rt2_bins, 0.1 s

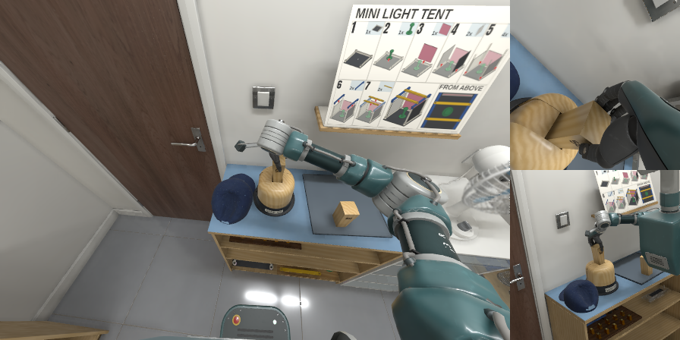R 580 -70 247, -1 -25 -97, 100 -4 0, 49, tips 14 16 124, 21 80 125, 4 80 125, -13 73 122, -28 75 109. Base. Camera 133 0 706, 66 3 -75, 4 -100 0

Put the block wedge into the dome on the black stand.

0 128 128 123 131 127 127 164 128 128 128 128 128 128 128 128 128 128 128 128 128 128 128 128 128 128
